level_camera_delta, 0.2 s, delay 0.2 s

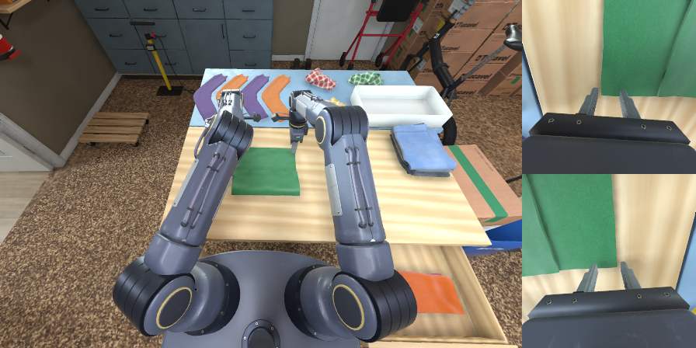R 140 693 585, 0 100 -8, 4 8 100, 42. L -101 693 590, 0 100 -8, -3 -8 -100, 40. Base. Camera 1529, 0 84 54, 100 0 0

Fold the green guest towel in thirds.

R500500501501500500500 L500501501501500500503 B500500500
